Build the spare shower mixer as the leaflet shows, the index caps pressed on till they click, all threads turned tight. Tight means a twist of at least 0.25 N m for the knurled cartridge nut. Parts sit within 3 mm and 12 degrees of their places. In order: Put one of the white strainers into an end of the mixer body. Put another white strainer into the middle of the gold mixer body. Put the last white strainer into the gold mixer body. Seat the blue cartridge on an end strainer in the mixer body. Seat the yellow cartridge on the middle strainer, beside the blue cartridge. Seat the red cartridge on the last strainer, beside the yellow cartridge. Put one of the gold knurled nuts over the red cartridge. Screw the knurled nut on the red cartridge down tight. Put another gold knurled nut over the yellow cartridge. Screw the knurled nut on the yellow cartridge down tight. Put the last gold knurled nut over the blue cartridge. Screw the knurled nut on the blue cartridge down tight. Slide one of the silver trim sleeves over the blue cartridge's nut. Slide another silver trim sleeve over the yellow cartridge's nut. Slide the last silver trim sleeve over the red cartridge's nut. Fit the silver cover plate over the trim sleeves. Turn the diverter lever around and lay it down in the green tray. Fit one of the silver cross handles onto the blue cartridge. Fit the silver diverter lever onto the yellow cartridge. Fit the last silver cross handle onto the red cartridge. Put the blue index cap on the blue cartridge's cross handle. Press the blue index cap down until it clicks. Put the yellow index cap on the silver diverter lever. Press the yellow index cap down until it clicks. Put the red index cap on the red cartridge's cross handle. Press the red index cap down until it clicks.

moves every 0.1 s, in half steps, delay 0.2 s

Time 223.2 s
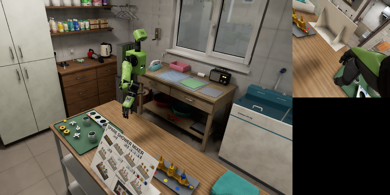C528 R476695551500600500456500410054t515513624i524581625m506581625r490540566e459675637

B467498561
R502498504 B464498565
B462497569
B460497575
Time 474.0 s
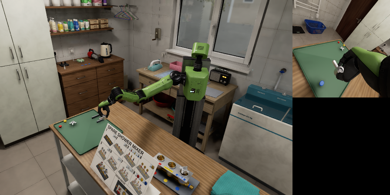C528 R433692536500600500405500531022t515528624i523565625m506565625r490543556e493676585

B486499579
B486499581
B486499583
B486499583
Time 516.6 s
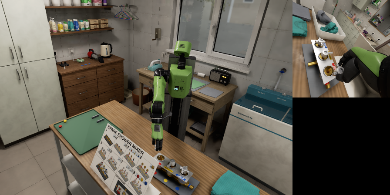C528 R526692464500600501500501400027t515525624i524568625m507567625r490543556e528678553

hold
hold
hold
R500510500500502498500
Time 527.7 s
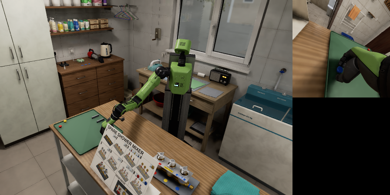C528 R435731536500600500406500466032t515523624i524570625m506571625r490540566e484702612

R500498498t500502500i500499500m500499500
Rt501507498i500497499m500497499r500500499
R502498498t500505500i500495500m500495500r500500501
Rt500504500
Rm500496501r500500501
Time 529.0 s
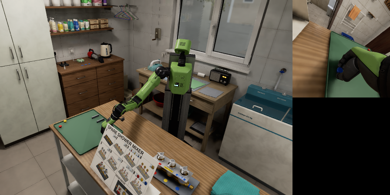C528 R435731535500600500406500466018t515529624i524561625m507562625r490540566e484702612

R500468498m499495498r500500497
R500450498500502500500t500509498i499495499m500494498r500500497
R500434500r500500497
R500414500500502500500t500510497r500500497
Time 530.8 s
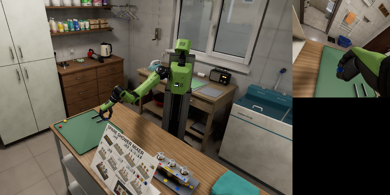C528 R435694536500600500406500467016t515531624i523561625m506562625r489543556e478688602

R504500496500498500500 B503500538
B504500547
B505500556
R502500500 B506500563
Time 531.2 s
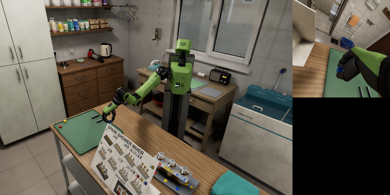C528 R444694525500600500409500460016t515531624i523561625m506562625r489543556e483688594

B506500569
B506500574
B506500578
R502498500 B506501579
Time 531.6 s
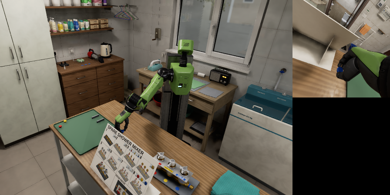C528 R472694499500600500418500443016t515531624i523561625m507562625r489543556e497688575

B507501580
R502500500 B507501578
B506500575
B505500571
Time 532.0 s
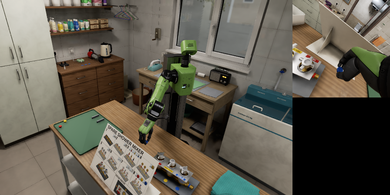C528 R512694475500600500434500425016t515531624i523561625m507562625r489543556e519688554

B505500565
B505500557
B505500548
R498500500 B504500539
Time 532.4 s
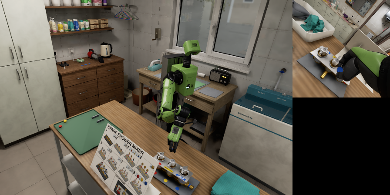C528 R553694463500600500451500413016t515531624i523561625m507562625r489543556e542688541

B502500529
B501500518
R498498502 B501500507
R496498500
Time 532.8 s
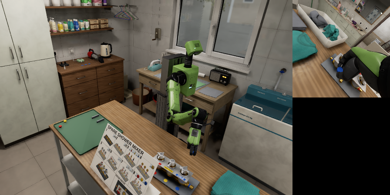C528 R577695459500600500462500408016t515531624i523561625m507562625r489543556e557688536

hold
hold
R502498500500500500500
hold
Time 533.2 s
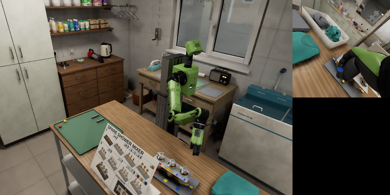C528 R579694459500600500463500407016t515531624i523561625m507562625r489543556e558688535

R500500500
hold
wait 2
R488500486500502500500
R472500468500504500500
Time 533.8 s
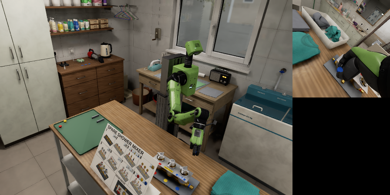C528 R579694459500600500463500407016t515531624i523561625m507562625r489543556e558688535

R457500453500506500500
R449498443
R447498439
R447498439
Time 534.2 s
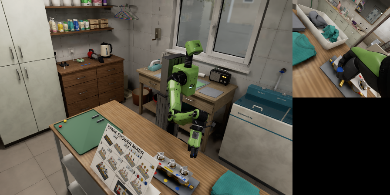C528 R574694452500600500460500408016t515531624i523561625m507562625r489543556e557684533

R455500449498496500500
R465500460498494500500
R482500480
R494498494
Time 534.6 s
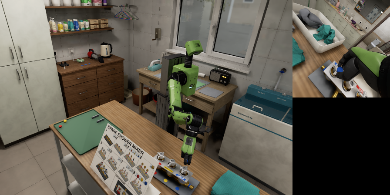C528 R563694440500600501461501408016t515531624i523561625m507562625r489543556e557674529

hold
Rt500514496m499494498
R502502500
R500512498
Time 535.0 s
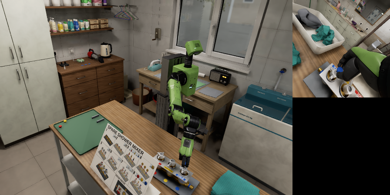C528 R561694437500600500462500407016t515531624i523561625m506562625r489543556e557671528

R500522496
R500522498500502500500
R500514500
R500506500
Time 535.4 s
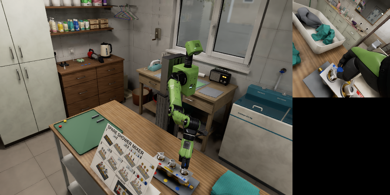C528 R561697436500600500462500407016t515531624i523562625m506562626r489543556e557672528

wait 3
R500500500
R502502500
R502504500
R500506502
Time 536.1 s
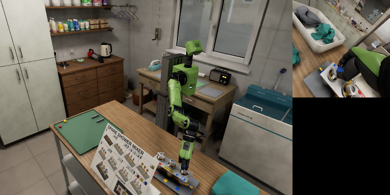C528 R561699436500600500462500408016t515531624i523562625m506562626r489543556e557673529

R500506502
R500506500
hold
hold
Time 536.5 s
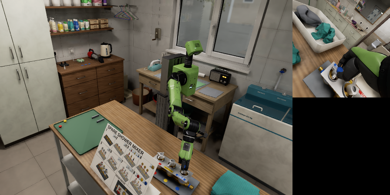C528 R561700436500600500461500408016t515531624i523562625m506562626r489543556e556673529

hold
Rt501507498i500496499m500496499
Rt501500500i500499500m500499500
R500498500t500498500i500502500m500502500
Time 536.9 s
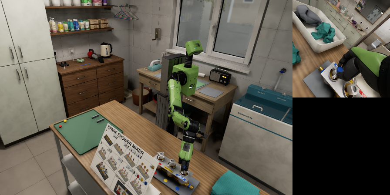C528 R561700436500600500461500408016t515531624i523562625m506562626r489543556e557673529

R500496500t500497500i500503500m500503500
R500492500t500497500i500504500m500504500
R500488498t500496500i500505500m500505500r500499502
R500486498500498500500t500497500r500499505
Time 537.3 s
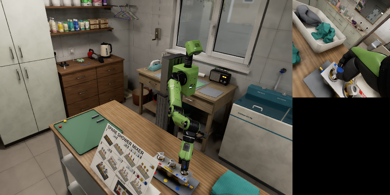C528 R561700436500600500462500408020t515529624i524563625m506564626r489543556e557673529

R500488498r500499506
R500492500i500501500r500499505
Rr501499505
Rm501500499r501499504
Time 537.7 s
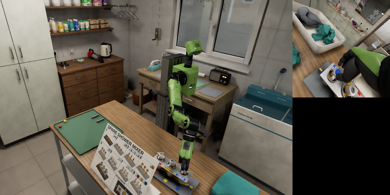C528 R561698436500600500463500407028t515525624i524568625m506569626r489542560e557672528

Rt500504500i500496500m501495499r500499503
Ri500495500m501494500r500499502
Rt500504500i500495500m500495500
Rt500504500i500495500m500495500
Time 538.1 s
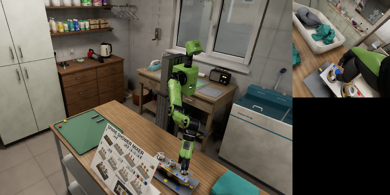C528 R561697436500600500462500407028t515526624i524568625m506568625r490541565e557671528

R500500500i500495500m500495500
Rt500503500i500495500m500495500
Rt500504500i500494500m500495500
Rt500504500i500494500m500495500
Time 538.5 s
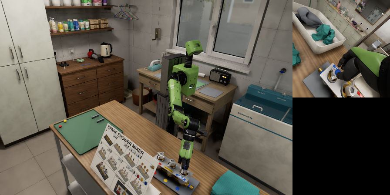C528 R561697436500600500462500407015t515531624i524561626m507561625r490540566e557671528

Rt500504500i500494500m500495500
Rt500504500i500494500m500495500
Rt500504500m500496500
Rt500504500
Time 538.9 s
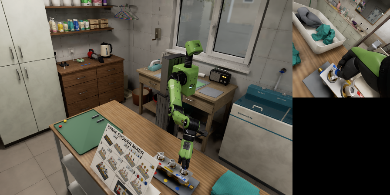C528 R561697436500600500462500407005t515535624i524554626m507555625r490540566e557671528

Rt500504500
Rt500504500
Rt500502499i499498499m500498499
Rt501509497i498495498m499495498r500501498
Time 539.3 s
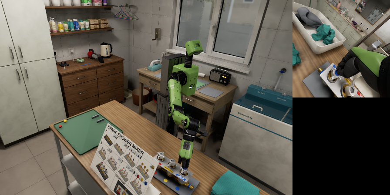C528 R561697436500600500462500407000t515539624i524550626m507551626r490540566e557671528

Rt501515494i498493497m499492496r500500497
Rt501509497i499496498m499496498r500500497
R500504500t500503499i500499499m500499499r500500497
R500510500r500500497
R500512500
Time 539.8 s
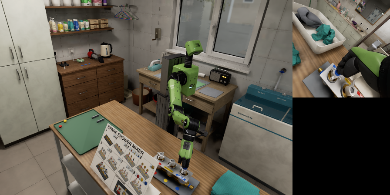C528 R561697436500600500462500407000t515542624i524549625m506549625r490540564e557671528

R502512500r500501498
R500516500502502500500t501510497i498495499m499495498
R500520500t502517493i497491497m499491496r500501499
R500524498t502519492i497490496m499490495r500501498
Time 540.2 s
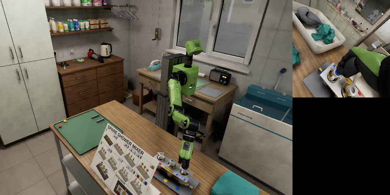C528 R561698436500600499462499407000t515542624i524550625m506550625r490540561e557672529

R500528498r500501497
R500532498
R500536498i497490495r500501498
R500506498502500500500t501512495i497489496m499494497
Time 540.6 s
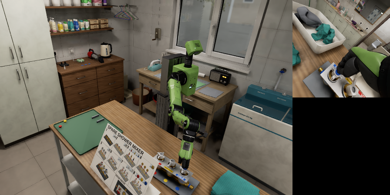C528 R561699436500600499462499408000t515543623i523550626m506548624r490542558e557672529

Rt501506498i499492497m499496499r500500501
R498506496t500504498i499496498m499498499r500499502
Rt501506498r500499503
hold
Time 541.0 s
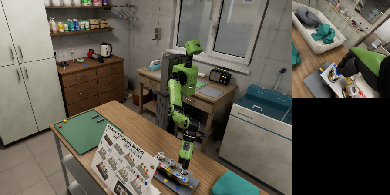C528 R561699436501600499462500408000t515543623i524549625m506548624r490543557e557672529

Rt501510497i499497499m500497498
R498500502t501507498i500498499m500498499r500500499
R498488502502498500500t501512496i499496498m500496498
R500474508502500500500t501509497i499498499m500498499
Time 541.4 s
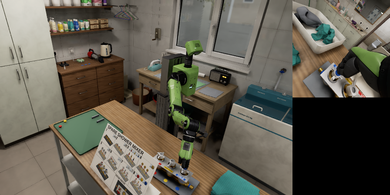C528 R561699436500600499461500408000t515542624i523548625m506548624r490542559e557672529

R502466524500506500500t501498499i501507500m501508500r500499503
R503474536500510502500t500486501i502517501m501516501r500498506
R501488542500514502500t500481501i501519500m500522502r500498507
R500498532502512500500t500484501i500513500m500515501
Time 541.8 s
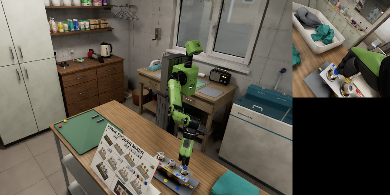C528 R561694438500600500460500408000t515542624i523550626m506550624r490542559e556672529

R500500516502506500500i499509500
hold
hold
hold
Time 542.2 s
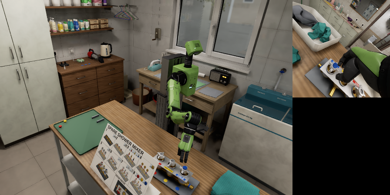C528 R561693445500600500453500411029t515524624i524567625m506570626r490540566e554677530

hold
hold
R500500500 B498500501
B493500502
B488500503
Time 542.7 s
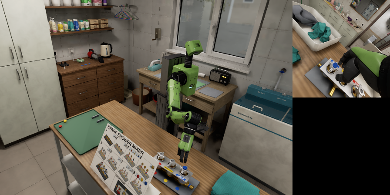C528 R561693445500600501453501412032t515524624i524570626m506570625r490540566e554677530

B484500505
B479500506
B474500508
B469500509
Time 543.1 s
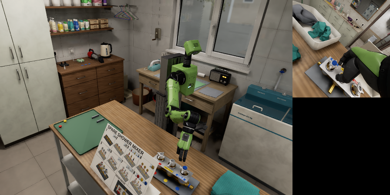C528 R560693448500600501454501411032t515524624i524570626m506570625r490540566e552677534

B465500511
B461500512
B457499513
B453499514
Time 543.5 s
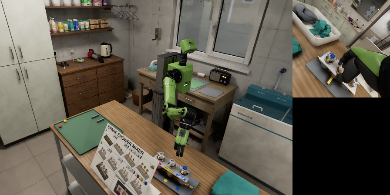C528 R557693457500600501456501410032t515524624i524570626m506570625r490540566e547677543

B449499514
B446499514
B443499516
B440499517
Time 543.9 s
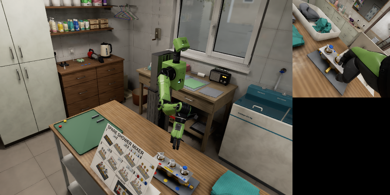C528 R552693472500600501460501408032t515524624i524570626m506570625r490540566e539677557

B436499518
B434499519
B431499520
R502500500 B430499520
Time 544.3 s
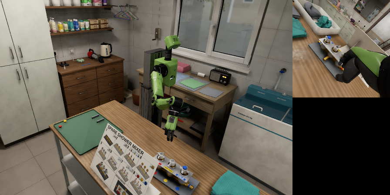C528 R545693490500600501465501406032t515524624i524570626m506570625r490540566e527677575

B429499520
B427498522
B425498522
B425498521
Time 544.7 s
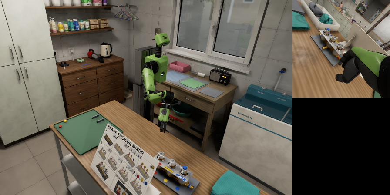C528 R535693512500600501471501404032t515524624i524570626m506570625r490540566e512677595

B425499520
B425499521
B424498522
B425498523
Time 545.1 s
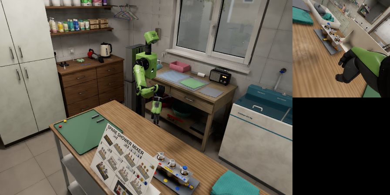C528 R524693534500600501477501403032t515524624i524570626m506570625r490540566e495677615

B425498520
B426499520
B429499520
B431499520
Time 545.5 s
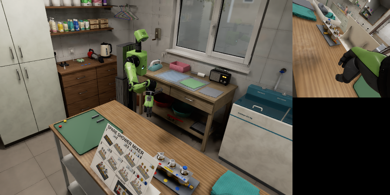C528 R511693555500600501484501401032t515524624i524570626m506570625r490540566e477677634

B432498520
B434499520
B437499517
R496498498 B440499517
